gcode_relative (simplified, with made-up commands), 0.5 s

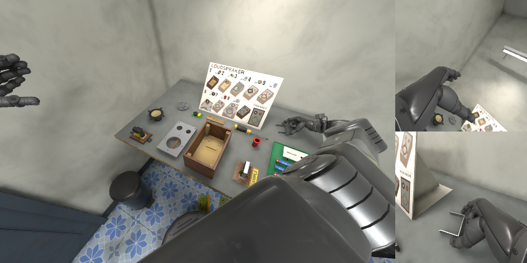R 255 -758 17, 38 48 -79, 78 -62 0, 49, tips 15 3 124, 15 91 126, 6 44 74, -10 40 66, -21 39 60. L 451 149 478, 18 -98 -7, -93 -14 -34, 96, tips 15 12 123, 21 -106 124, 4 -106 125, -13 -107 122, -28 -104 102. Base. Head -29 50. Camera 57 -40 616, 56 -31 -77, -49 -87 0

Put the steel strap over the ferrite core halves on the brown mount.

T1 G91 G1 X0.0 Y0.0 Z-1.1 A0.0 B0.0 C0.0 S34.2
T1 M100 (thumb) -0.1 4.2 0.0
T1 M100 (index) 0.1 -6.4 0.0
